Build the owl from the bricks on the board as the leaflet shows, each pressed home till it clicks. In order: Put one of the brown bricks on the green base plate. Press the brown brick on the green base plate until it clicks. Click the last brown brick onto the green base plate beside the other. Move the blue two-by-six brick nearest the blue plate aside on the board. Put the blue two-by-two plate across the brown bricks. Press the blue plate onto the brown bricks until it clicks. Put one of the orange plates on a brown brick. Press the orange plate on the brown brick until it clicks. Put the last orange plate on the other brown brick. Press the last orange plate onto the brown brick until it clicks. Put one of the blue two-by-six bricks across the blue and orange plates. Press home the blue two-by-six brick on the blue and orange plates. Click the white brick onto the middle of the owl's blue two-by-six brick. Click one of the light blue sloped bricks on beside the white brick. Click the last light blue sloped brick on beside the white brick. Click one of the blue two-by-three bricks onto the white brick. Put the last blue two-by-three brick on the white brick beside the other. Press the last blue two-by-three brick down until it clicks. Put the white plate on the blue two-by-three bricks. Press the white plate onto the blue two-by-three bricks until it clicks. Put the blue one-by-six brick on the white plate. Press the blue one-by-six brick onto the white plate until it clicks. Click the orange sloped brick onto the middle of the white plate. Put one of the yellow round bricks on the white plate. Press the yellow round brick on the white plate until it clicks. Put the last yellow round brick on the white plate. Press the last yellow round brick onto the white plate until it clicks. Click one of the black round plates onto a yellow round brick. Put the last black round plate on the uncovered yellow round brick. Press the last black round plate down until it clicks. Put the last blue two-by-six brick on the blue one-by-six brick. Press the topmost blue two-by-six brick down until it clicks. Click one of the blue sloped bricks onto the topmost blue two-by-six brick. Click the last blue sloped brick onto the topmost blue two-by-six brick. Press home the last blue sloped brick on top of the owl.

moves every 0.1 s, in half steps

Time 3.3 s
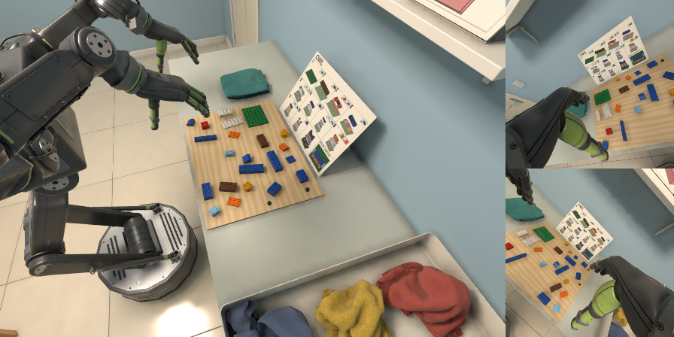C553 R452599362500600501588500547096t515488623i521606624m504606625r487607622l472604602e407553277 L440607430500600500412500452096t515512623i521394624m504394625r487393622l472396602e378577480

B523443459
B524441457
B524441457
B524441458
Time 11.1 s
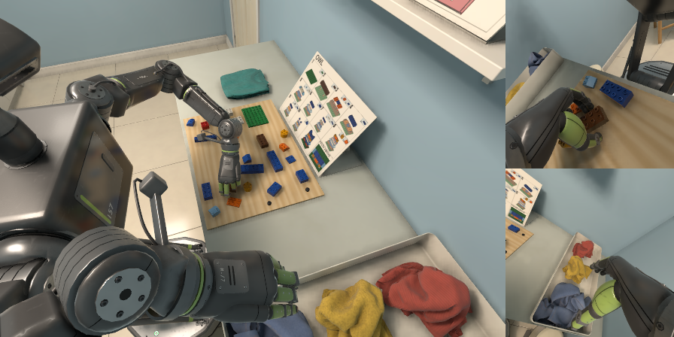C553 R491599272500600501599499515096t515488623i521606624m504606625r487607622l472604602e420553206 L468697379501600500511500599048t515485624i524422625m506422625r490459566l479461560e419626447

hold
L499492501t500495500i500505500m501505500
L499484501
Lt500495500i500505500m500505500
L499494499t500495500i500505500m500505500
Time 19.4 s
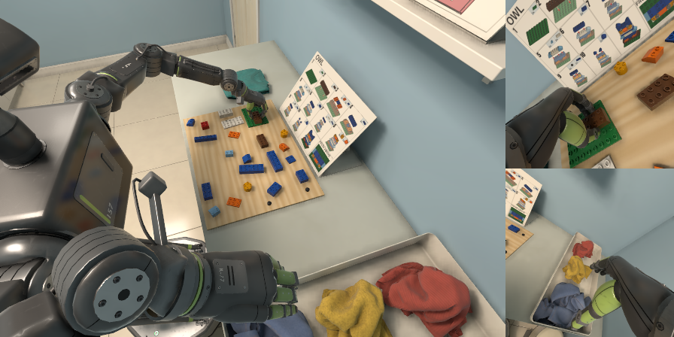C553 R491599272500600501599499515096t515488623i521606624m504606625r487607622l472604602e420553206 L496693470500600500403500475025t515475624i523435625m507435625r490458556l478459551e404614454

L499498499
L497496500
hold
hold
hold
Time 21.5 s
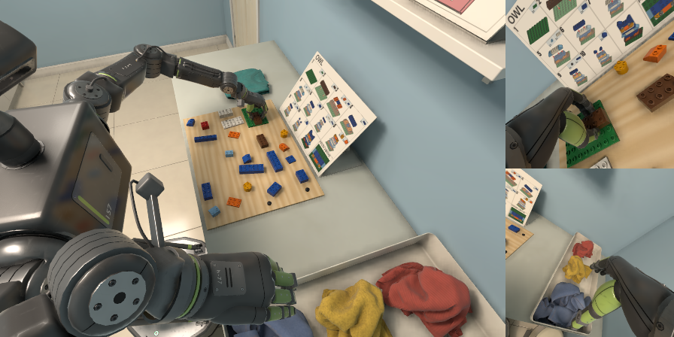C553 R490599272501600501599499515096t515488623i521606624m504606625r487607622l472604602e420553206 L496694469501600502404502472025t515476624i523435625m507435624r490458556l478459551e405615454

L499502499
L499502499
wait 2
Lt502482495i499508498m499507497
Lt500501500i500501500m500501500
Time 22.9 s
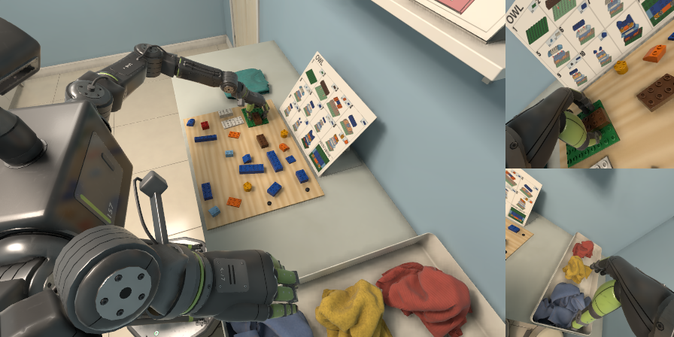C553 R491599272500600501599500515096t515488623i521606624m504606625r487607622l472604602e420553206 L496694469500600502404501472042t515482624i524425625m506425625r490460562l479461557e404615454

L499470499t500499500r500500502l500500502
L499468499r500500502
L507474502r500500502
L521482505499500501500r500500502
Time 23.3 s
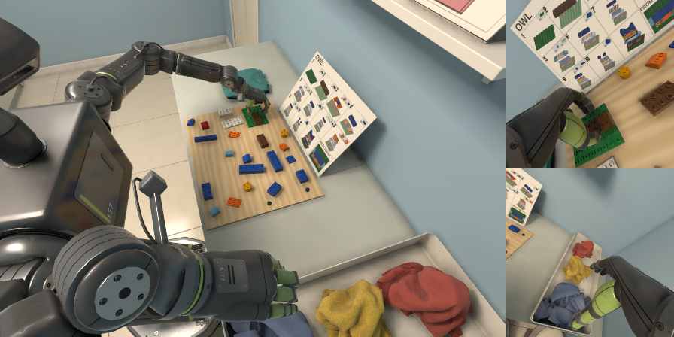C553 R491599272500600501599499515096t515488623i521606624m504606625r487607622l472604602e420553206 L498688470500600502404501472041t515481624i524425625m506425625r490460565l478461559e403613455

L528490506e531500495
L527496508499502501500
L518498505
hold
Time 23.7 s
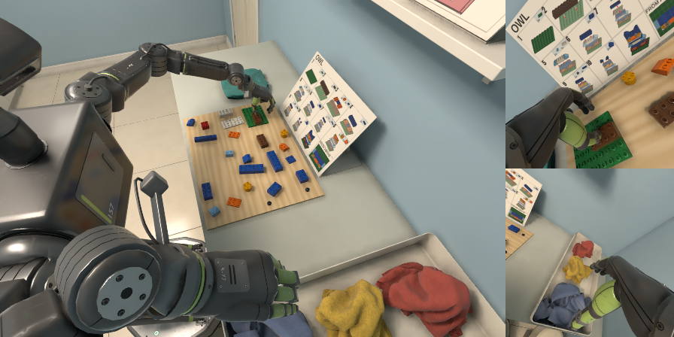C553 R491599272500600501599500515096t515488623i521606624m504606625r487607622l472604602e420553206 L503688471499600500404499473041t515481624i524425625m506425625r490460566l478461559e409614453

L500496500
hold
L499498499
L499504499
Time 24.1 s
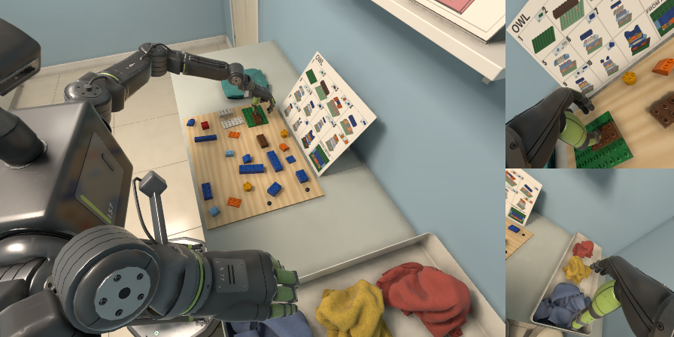C553 R491599272500600501599499515096t515488623i521606624m504606625r487607622l472604602e420553206 L503688471500600501404500473041t515481624i524425625m506425625r490460566l478461559e409614453

L499512499
L499520499
L499522499
L499520499
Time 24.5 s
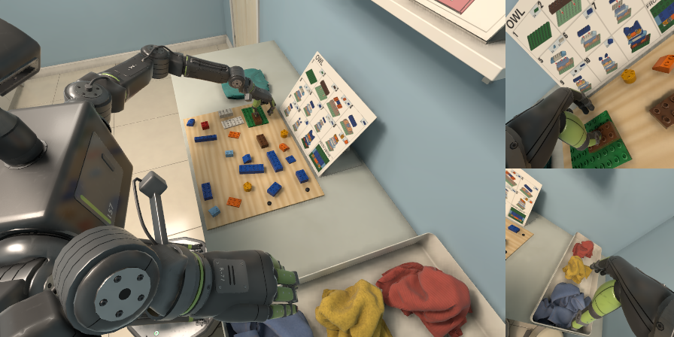C553 R491599272500600501599499515096t515488623i521606624m504606625r487607622l472604602e420553206 L503691471500600500404500473042t515482624i524425625m506425625r490460566l478461559e411615453

L496524499500500500500
L494532500
L496538501
L494542500t501498500
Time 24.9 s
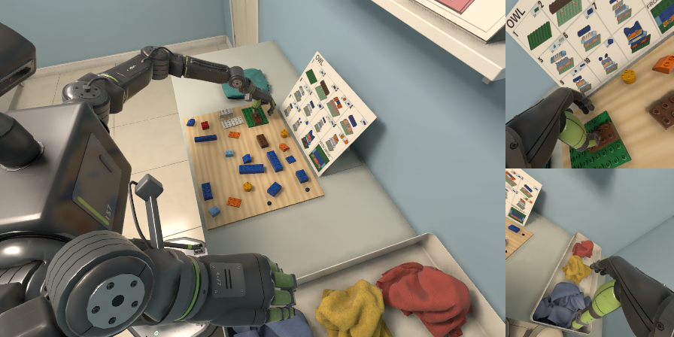C553 R490599271501600501599499515096t515488623i521606624m504606625r487607622l472604602e420553206 L503691471500600500404500473042t514483624i524425625m506425625r490460566l478461559e411616452

L494542500t502497501
hold
hold
L496526501t503497501
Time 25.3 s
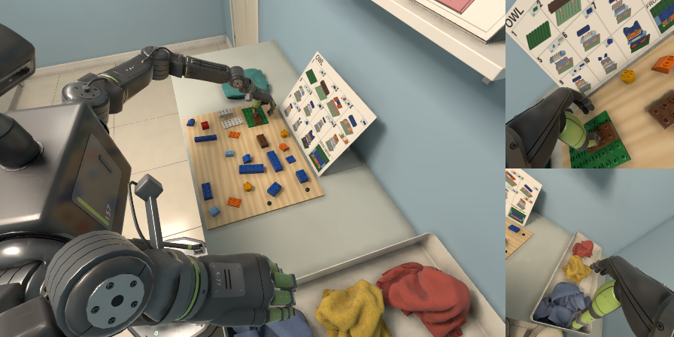C553 R490599271501600501599499515096t515488623i521606624m504606625r487607622l472604602e420553206 L503691471499600500404499473041t513482624i524425625m506425625r490460566l478461559e412616452

L496512501t504497501
L496504501
L497498500
L499488499
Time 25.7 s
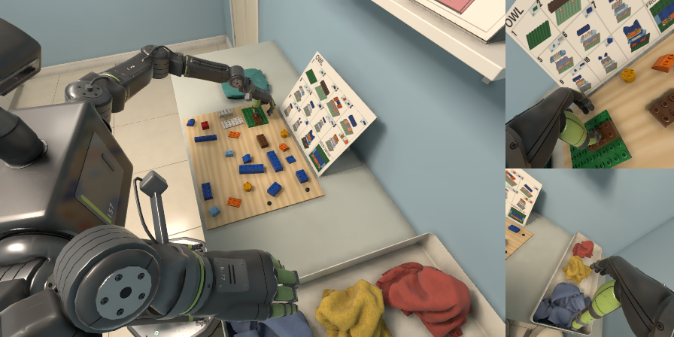C553 R491599272500600501599500515096t515488623i521606624m504606625r487607622l472604602e420553206 L503691471499600500404499473040t516480625i524425625m506425625r490460566l478461559e410615453

L499480499
Lt500501500
L499492499t498501500
hold
hold
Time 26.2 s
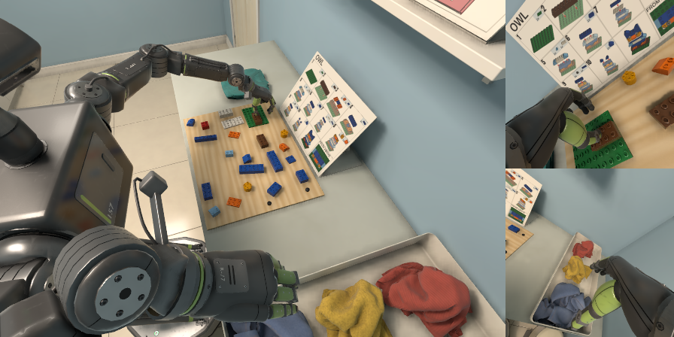C553 R491599272500600501599500515096t515488623i521606624m504606625r487607622l472604602e420553206 L503689471500600500404500473040t516480625i524425625m506425625r490460566l478461559e410615453

L497486491t499502499i500499500m500499500
L496476482
L497476462500498500500
L496484441500496500500t500501500
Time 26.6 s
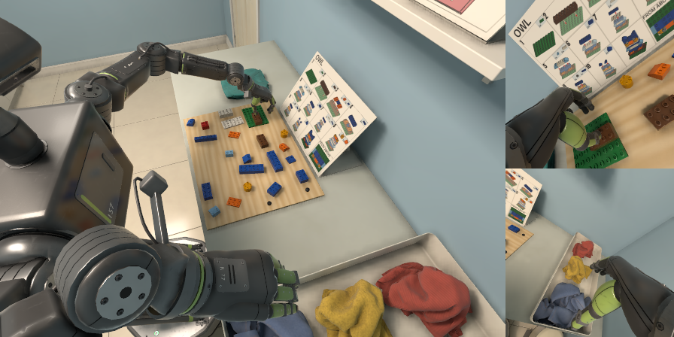C553 R491599272500600501599500515096t515488623i521606624m504606625r487607622l472604602e420553206 L503685467500600500404500472042t515482624i524425625m506424625r490460566l478461559e408613454

L496492421500496500500
L495498411500496500500
L495504411500496500500
L495508416500496500500
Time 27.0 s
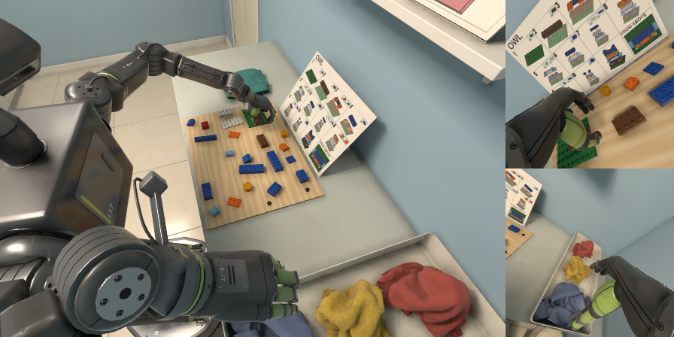C553 R491599272500600501599500515096t515488623i521606624m504606625r487607622l472604602e420553206 L502685449500600501405500470043t515483624i524425625m506424625r490460566l478461559e407614454

L496508429500496500500e513504496
L495510443499496501500
L497510462499496501500
L496512476
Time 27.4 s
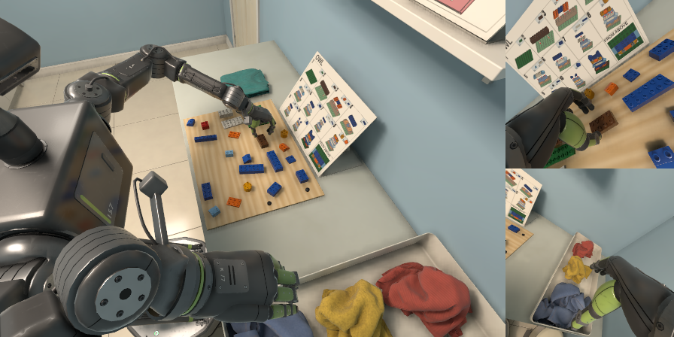C553 R491599272500600501599500515096t515488623i521606624m504606625r487607622l472604602e420553206 L502688437500600500406500467043t515483624i524425625m506424625r490460566l478461559e410615453

L497506489
hold
hold
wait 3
L499498501
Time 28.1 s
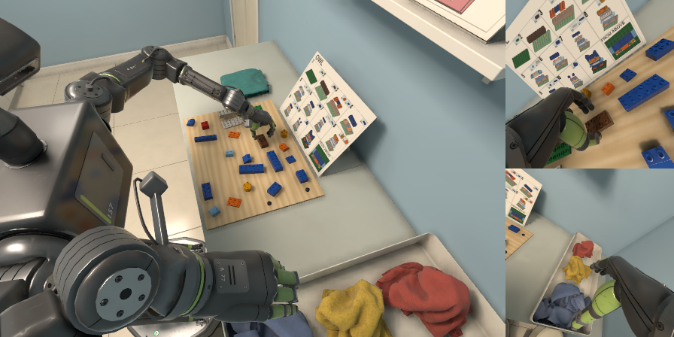C553 R491599272500600501599500515096t515488623i521606624m504606625r487607622l472604602e420553206 L502689435499600500406500467043t515483624i524425625m506424625r490460566l478461559e410616453

hold
hold
hold
L497508500
L496520501500500497500
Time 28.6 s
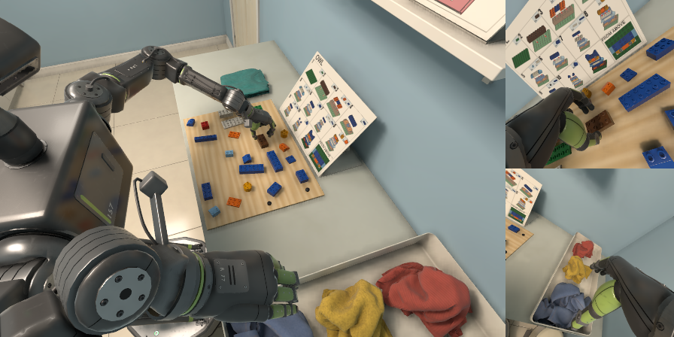C553 R491599272500600501599500515096t515488623i521606624m504606625r487607622l472604602e420553206 L502690436499600500406500466043t515483624i524425625m506424625r490460566l478461559e411616453

L499524501
L500520500
L499514499
L497510500500498500500
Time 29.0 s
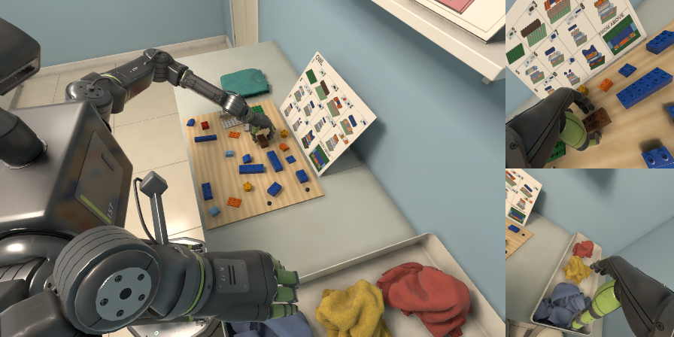C553 R491599272500600501599500515096t515488623i521606624m504606625r487607622l472604602e420553206 L502694436500600500406500467043t515483624i524425625m506424625r490460566l478461559e411618452

hold
L499498499500500500500
hold
hold
Lt500495500i500504500m500504500
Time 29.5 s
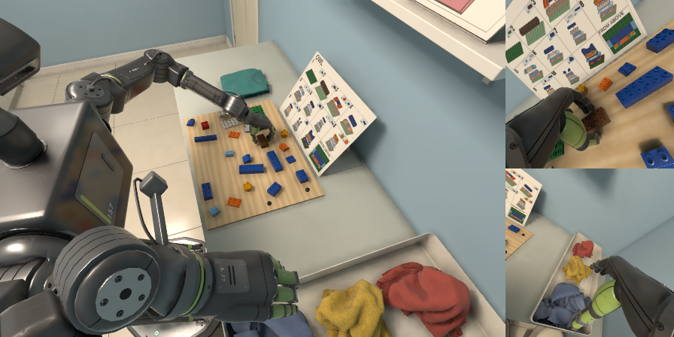C553 R491599272500600501599500515096t515488623i521606624m504606625r487607622l472604602e420553206 L501695436500600500406500466043t515483624i524425625m506424625r490460566l478461559e411619452

hold
Li500504500m500504500
Lt500496500i500504500m500504500
Li500504500m500504500
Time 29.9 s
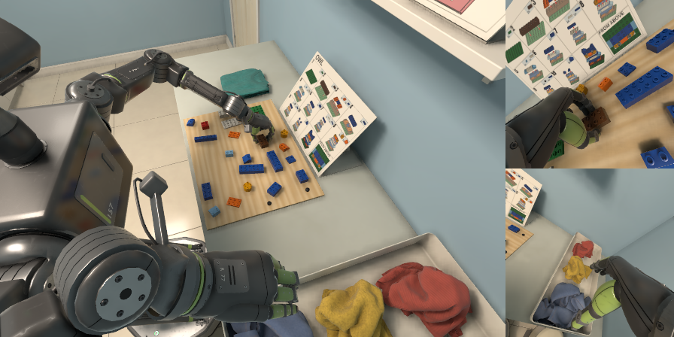C553 R491599272500600501599500515096t515488623i521606624m504606625r487607622l472604602e420553206 L502695436500600500406500466033t515477624i524430625m506429625r490460566l478461559e411619452

Lt500497500i500504500m500504500
Lt500499500i500504500m500504500
Li500499500m500499500
Lt501487497i499504499m500504498r500500499l501500499
Lt502475492i499510497m499510496r500500497l501500497
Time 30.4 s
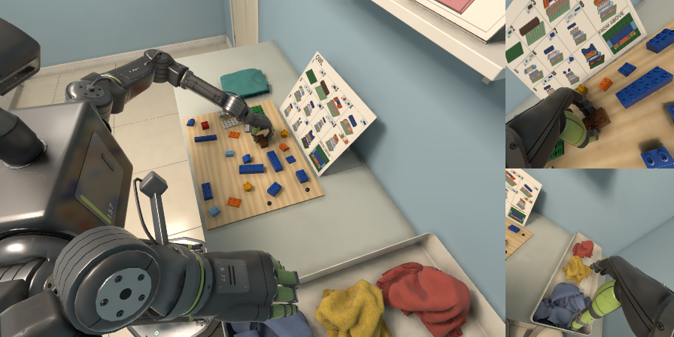C553 R491599272500600501599500515096t515488623i521606624m504606625r487607622l472604602e420553206 L502695436500600500406500466028t515475624i524432625m506432625r490460566l479461559e411619452

L497496500t503469488i498516495m499515494
L497482500t503471489r500500497l501500497
L497464506t503471490i498517495m499516494r500500497
L492454527l500500498
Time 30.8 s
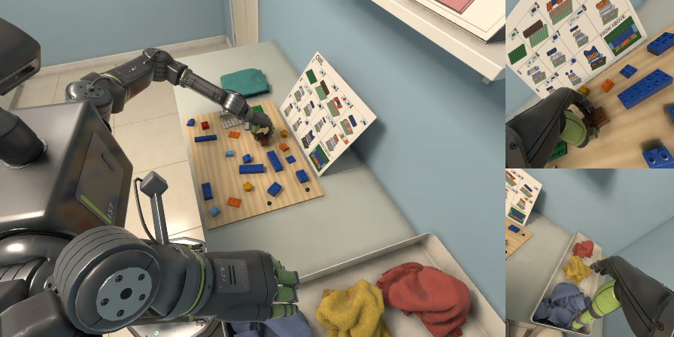C553 R491599272500600501599500515096t515488623i521606624m504606625r487607622l472604602e420553206 L501692436500600500406500466025t515473624i523432625m506432625r490460562l479460556e410617452

L489450552500502500500r500500497l500500498
L483458577500504500500
L480468594500504500500t503470489r500499497l500499498
L478480604
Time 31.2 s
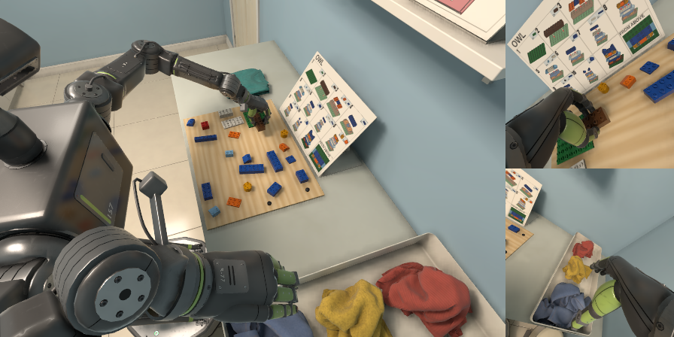C553 R491599272500600501599499515096t515488623i521606624m504606625r487607622l472604602e420553206 L498683452500600500405500468025t515474624i524433625m505433624r490460559l479460553e403611455

L478488604500504500500
L478496601m500514495r500499499l500499498
L480502594501504499500
L481508582
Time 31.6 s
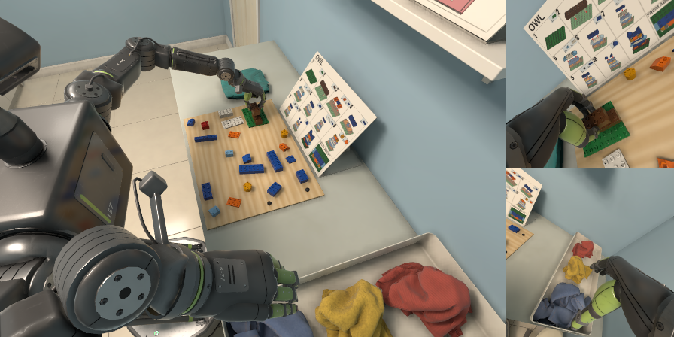C553 R491599272500600501599499515096t515488623i521606624m504606625r487607622l472604602e420553206 L494683475500600500405500470025t515474624i524433625m506433625r490459557l478459551e400610456

L485512565500504500500r499499499
L492516541
L495516521
L496510507
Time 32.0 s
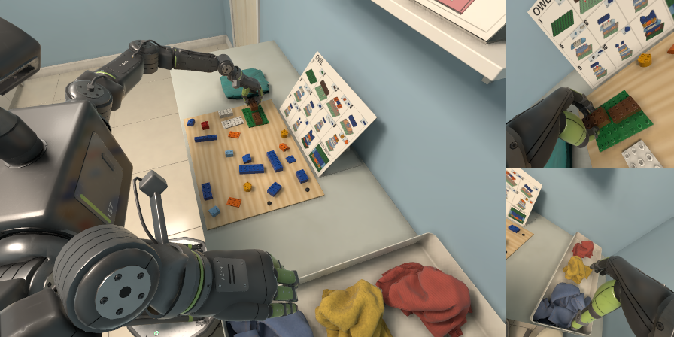C553 R491599272500600501599499515096t515488623i521606624m504606625r487607622l472604602e420553206 L491686485500600499404500472025t515474624i524433625m506433625r490458556l478459551e402612455

Le500494500
L499496499501500499500
hold
hold
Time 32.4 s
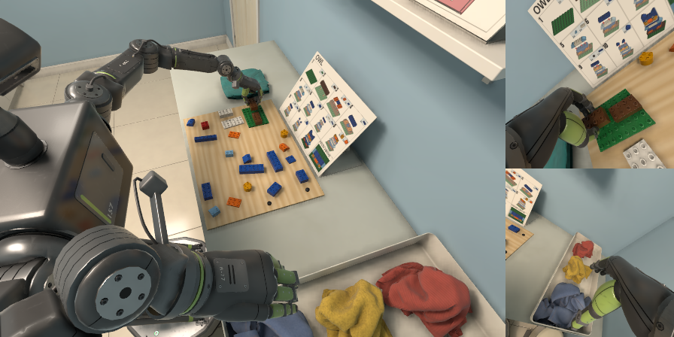C553 R491599272500600501599500515096t515488623i521606624m504606625r487607622l472604602e420553206 L491687486501600500404501472025t515474624i524433625m506433625r490458556l478459551e402612455

hold
hold
L499498496
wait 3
L499504496
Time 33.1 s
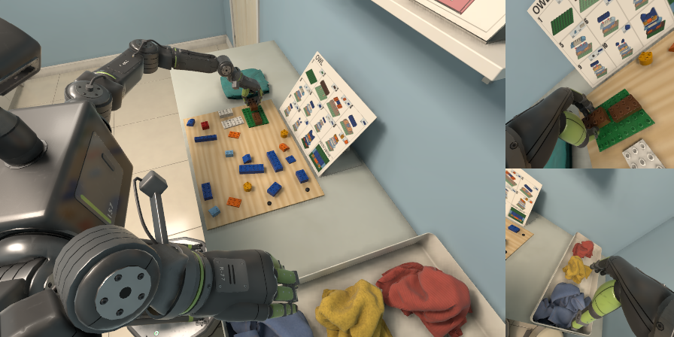C553 R491599272500600501599499515096t515488623i521606624m504606625r487607622l472604602e420553206 L491687485501600500404501472025t515474624i524433625m506433625r490458556l478459551e402612455

L500512494
L501516496
L500516497
L499514496
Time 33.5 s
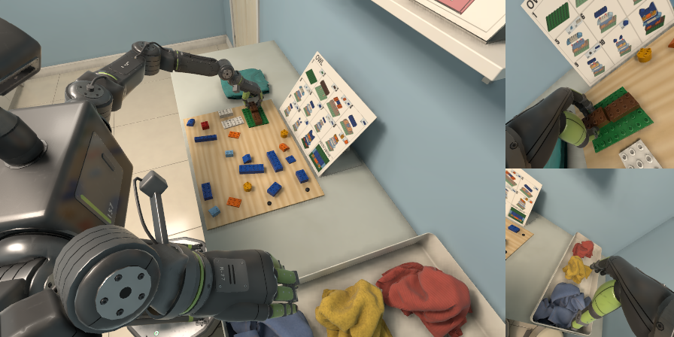C553 R491599272500600501599500515096t515488623i521606624m504606625r487607622l472604602e420553206 L492691485501600500404501472025t515474624i524433625m506433625r490458556l478459551e403613455

L497508497
L499502499
hold
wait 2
L499498499503502500500
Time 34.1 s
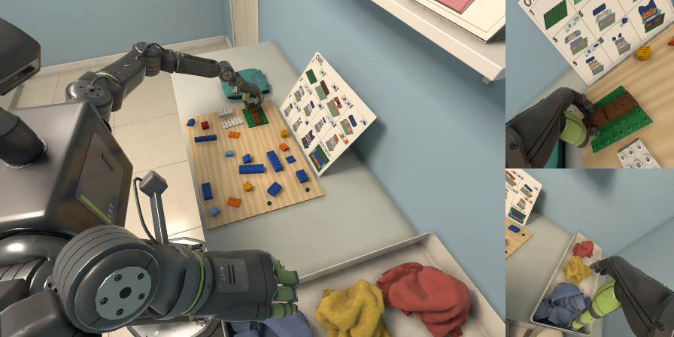C553 R491599272500600501599500515096t515488623i521606624m504606625r487607622l472604602e420553206 L492692485501600500404501472025t515474624i524433625m506433625r490458556l478459551e403614455

L500500497
L500502497
L499502499
L499506499
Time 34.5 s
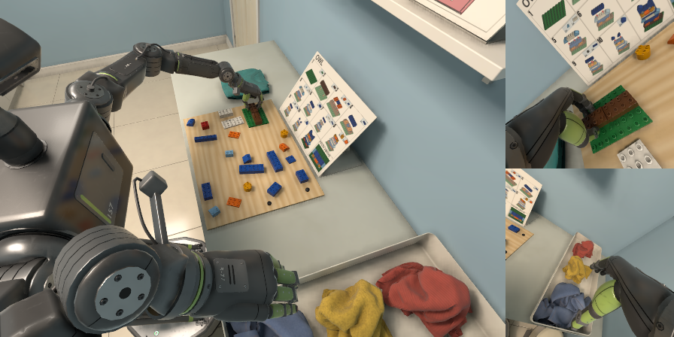C553 R491599272500600501599499515096t515488623i521606624m504606625r487607622l472604602e420553206 L492693485501600501404501473025t515474624i524433625m506433625r490458556l478459551e404614454

L499512499
L499516499500500500500
L499520499
L497524500
